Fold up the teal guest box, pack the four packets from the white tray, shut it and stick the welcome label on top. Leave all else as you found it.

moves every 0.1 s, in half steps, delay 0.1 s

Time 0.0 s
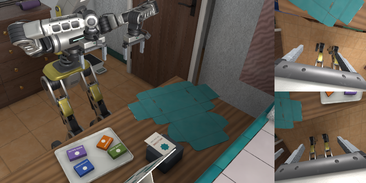C538 R454663517500600500426500433110e385620501 L500682572500600500426500432110e524639639

hold
B500500503
B500500511
B500500522
B500500533
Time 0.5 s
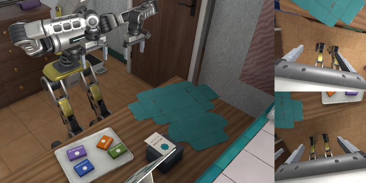C538 R457663519500600500428500430110e388620500 L501682575500600500428500430110e523639643

R502500501 L501500502 B500500543
B500500553
R501500502 B500500561
B500500567
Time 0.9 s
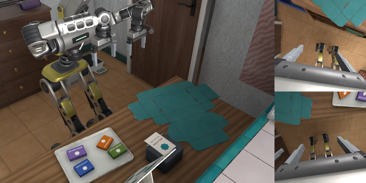C538 R470663528500600500440500420110e405620499 L505682591500600500440500420110e516639661

B500500572
B500500576
B500500578
L499500502 B500500579
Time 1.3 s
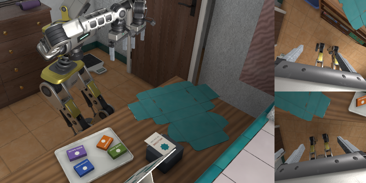C538 R486663545500600500460500409110e429619502 L506682614500600500460500408110e501639685

B500500578
B500500575
B500500570
B500500565
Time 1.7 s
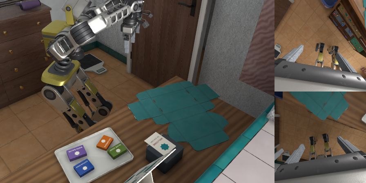C538 R497663565500600500481500402110e452619510 L501682636500600500482500402110e480639705

L501500498 B500500558
B500500549
B500500540
R501500498 B500500530
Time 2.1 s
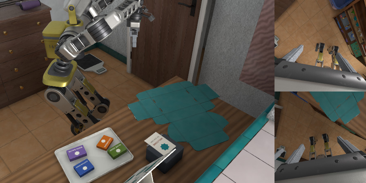C538 R503663579500600500497500400110e466619518 L495682651500600500497500400110e464639715

B500500519
L501500498
R499500498 B502500496
B506500483
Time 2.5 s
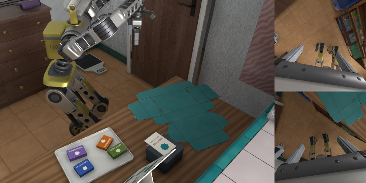C538 R503663582500600500500500400110e469620520 L494682653500600500500500400110e461639716

B510500470
L503500497 B514499458
R501500498 B517499448
R501500496 B520499439
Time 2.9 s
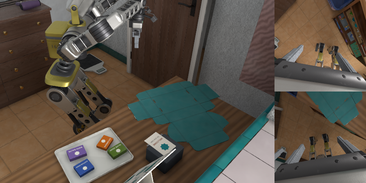C538 R505663570500600500488500401110e464620513 L505682642500600500488500401110e480639708

B523499432
B525498427
B525498425
B525498424
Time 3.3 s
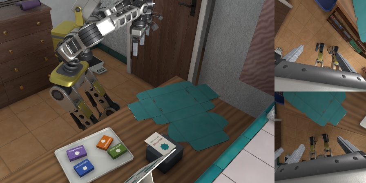C538 R506663548500600500467500406110e452620501 L521682618500600500467500406110e510639689

R498500499 B524499426
B523499430
B521499437
B518499446
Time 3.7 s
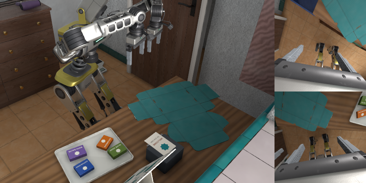C538 R501663527500600500447500415110e439620492 L531682592500600500448500415110e536639663

R499500502 B515499456
B511499466
R501500502 B507500479
L499500502 B503500492
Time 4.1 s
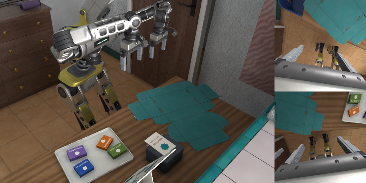C538 R498663517500600500439500421110e432620489 L534682578500600500439500421110e546639649

L501500504
hold
R500500500
hold
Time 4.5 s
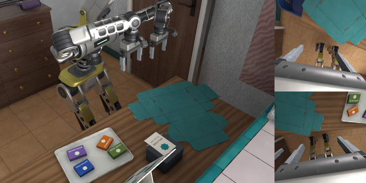C538 R498663517500600500439500421110e432620489 L534682579500600500439500421110e546639649

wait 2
L504502495498502499500
L510502488495504496500
L516504480492508493500
L525506470488510492500
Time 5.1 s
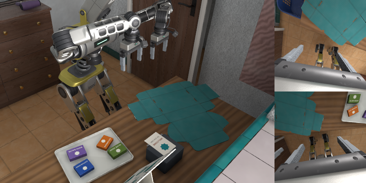C538 R498663517500600500439500421110e432620489 L536683576502600496436499423110e547640648

L534506462484514489500
L540506455482518484500e501502496
L548504449479522479500e501502496
L556502443478526477500e504508495
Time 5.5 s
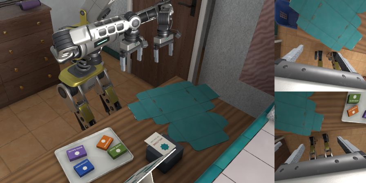C538 R498663517500600500439500421110e432620489 L545684567512598482426497432110e547641647

L564500437477528471500e506512493
L571496433477532464500e506512493
L574490432477538458500e506512493
L578484431479542450500
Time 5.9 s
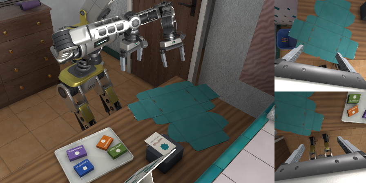C538 R498663517500600500439500421110e432620489 L560683552528588461412507452110e549643645

L580478432481544442500
L578472431485546435500
L573466434490550428500
L567462436496552422500
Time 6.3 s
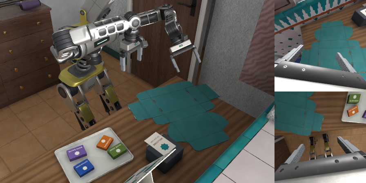C538 R498663517500600500439500421110e432620489 L576677537547564439413546482110e550647643

L557462440502552415500
L544466442506554408500
L528470446511556403500e507528492
L512480451517556399500e507530492
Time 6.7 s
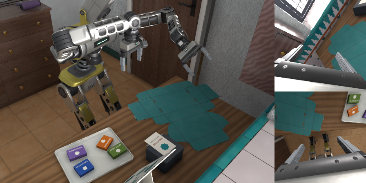C538 R498663517500600500439500421110e432620489 L586670525550534420460591513110e551651640

L496492455521554394500e505526489
L481508459524554390500e505528489
L467520463527556387500e505530491
L457520475527558385500e503524497
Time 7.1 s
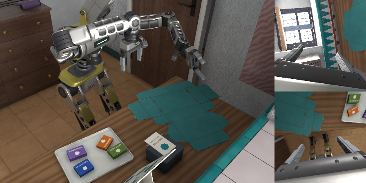C538 R498663517500600500439500421110e432619489 L583671516532513406547584528110e553657638

L455504489524556382500
L457486504518554380500
L459492511518554380500
L459512511519556383500
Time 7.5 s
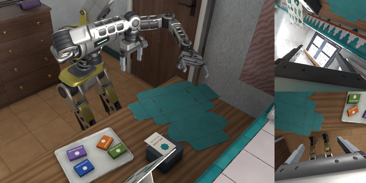C538 R498663517500600500439500421110e432619489 L573671515502514401600509503110e552657639

L458540509523560386500
L461566512525564391500
L473582521530564396500e503508474
L491586533532564405500
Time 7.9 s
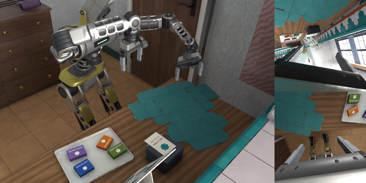C538 R498663517500600500439500421110e432619489 L565683519478541411566439456110e553658635

L506586543533564414500
L517582551537562423500e500502473
L527572558537558431500e500504477
L533564564538556442500e501502475
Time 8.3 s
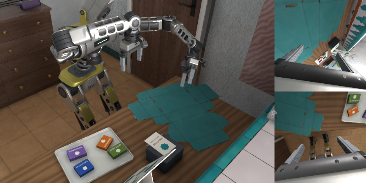C538 R498663517500600500439500421110e432619489 L569701529477575438496436424110e553658630

L539552567539552451500e497494480
L539544566539548457500e498498479
L540532564537542465500e499502481
L537522559535538473500e499504481
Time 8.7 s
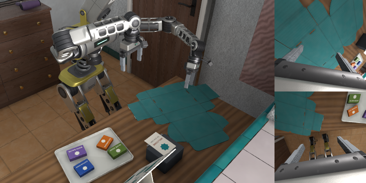C538 R498663517500600500439500421110e432620489 L577711544488594469450467420110e553658626

L534516554531532478500e498498487
L528510548528526483500e500500485
L524504540525522486500e499500489
L520502533519518491500e498498493
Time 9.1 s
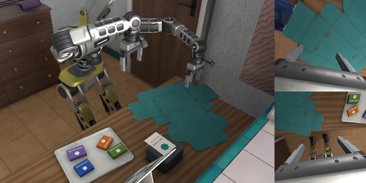C538 R498663517500600500439500421110e432619489 L584713554497600492431492428110e552658623

L514502525514512494500e500500494
L508500517511508497500e500504494
L504500507e500502494
L501500502502500499500
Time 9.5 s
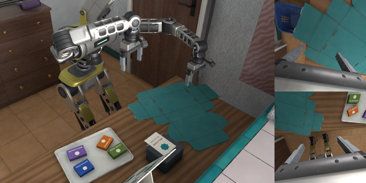C538 R498663517500600500439500421110e432620489 L586713558499600500426499433110e552659622

hold
hold
hold
R511524505500502500500 L500510500
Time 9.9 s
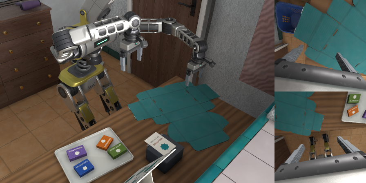C538 R498663517500600500439500421110e432620489 L586713558500600500426500433110e552658622

R525554514500504500487 L500520500498500499482
R542584521500508500500 L500526500
R551602525500510500470e554526507 L500526500500500500475
R554610528500510500500e561530513 L500526500
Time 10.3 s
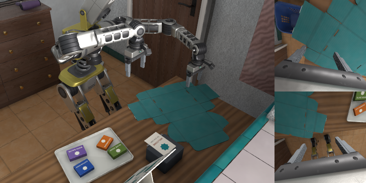C538 R506679521500600500435500424072e441624489 L586718558500600500426500433071e553661622

R554612528500510500475e564538515 L502526501500500500479
R554612528501510498500e566546517 L502526501
R554612528501510498476e567550521 L500526500500500500479
R550610527501510498500e564554525 L500526500
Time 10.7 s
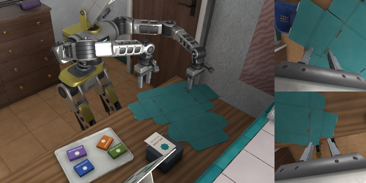C538 R518704527500600500429500429022e456634493 L586723558500600500426500433028e553663622

R543610523500510500478e557556525 L500526500500500500484
R530604513 L499528502
R513592506 L500528500498500499488
R504568501 L500526500
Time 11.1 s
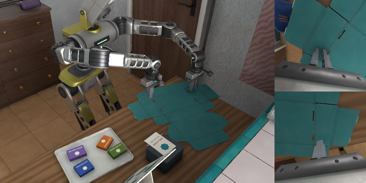C538 R524726530499600500426499433000e465646497 L586730558500600500426500433000e553666622

R500546500 L500520500
R501524498 L500518500
R501518498500500500500
L500518500501500502500
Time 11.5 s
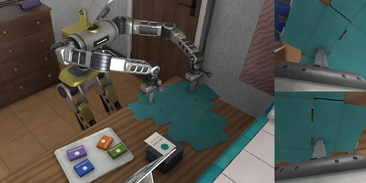C538 R524730530500600500426500433000e466648497 L586730558501600499426500433000e553666622

hold
hold
R496514493 L493514502
R491510487500498500500 L485510502502498501500
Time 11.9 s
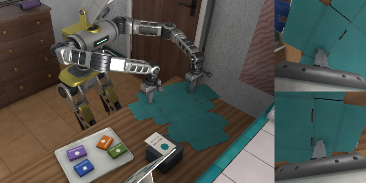C538 R524730530501600500426501433000e466648497 L586730558501600499426500433000e553666622

R483510474499496502500 L467510505501496502500
R476510462499494502500 L453510505501494502500
R471510456499492502500 L444510505501492502500
R467510449499492502500 L436510504501492502500
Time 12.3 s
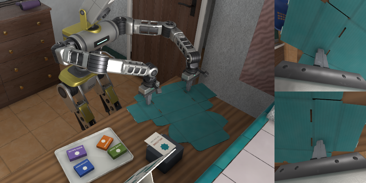C538 R520730525501600501429501429000e461648492 L578730559501600499429500429000e553666627

R466510446498492501500 L430510505499492502500
R466510444498490501500e466494473 L428510504501490502500
R469510449499490502500 L430510505501490502500
R471510450499492504500 L430510503501490502500
